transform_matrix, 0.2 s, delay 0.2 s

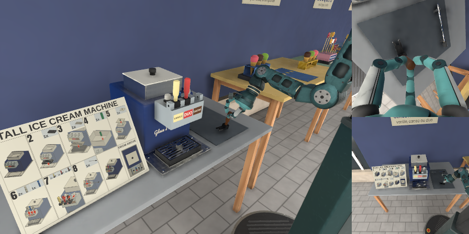R 369 275 833, 39 37 -84, 90 -33 28, 17, tips 0 -17 151, 14 8 151, -15 9 152. Base. Camera -566 617 1312, 88 -7 -47, -5 -100 5
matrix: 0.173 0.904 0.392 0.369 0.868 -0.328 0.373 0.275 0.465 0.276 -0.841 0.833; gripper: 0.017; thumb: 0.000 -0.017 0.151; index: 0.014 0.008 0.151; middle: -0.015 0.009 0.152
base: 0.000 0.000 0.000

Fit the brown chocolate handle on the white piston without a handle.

matrix: 0.172 0.904 0.392 0.369 0.868 -0.327 0.373 0.275 0.466 0.276 -0.841 0.844; gripper: 0.003; thumb: 0.000 -0.004 0.145; index: -0.001 0.000 0.142; middle: 0.002 -0.001 0.141
